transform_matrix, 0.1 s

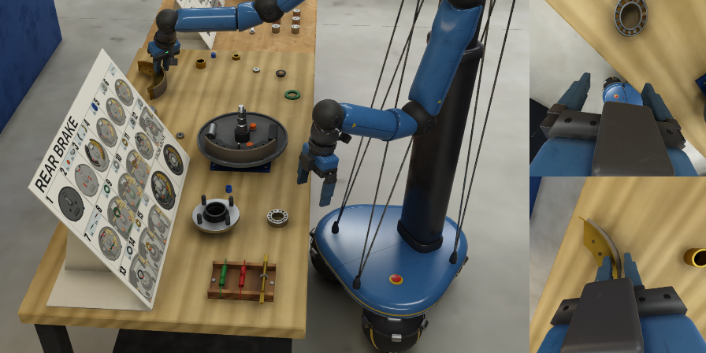R 637 -560 899, 7 -40 -91, -99 -15 0, 24. L 501 252 919, 14 1 -99, 8 -100 0, 94. Base. Camera 1182 1395 2038, -33 -70 -63, -90 44 -1
right matrix: 0.138 -0.988 0.066 0.637 -0.904 -0.153 -0.399 -0.560 0.404 -0.004 -0.915 0.899; gripper: 0.024
left matrix: 0.987 0.083 0.141 0.501 0.082 -0.997 0.014 0.252 0.142 -0.002 -0.990 0.919; gripper: 0.094
base: 0.000 0.000 0.000

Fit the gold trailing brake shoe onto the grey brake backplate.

right matrix: 0.138 -0.988 0.066 0.637 -0.904 -0.153 -0.399 -0.561 0.404 -0.005 -0.915 0.900; gripper: 0.000
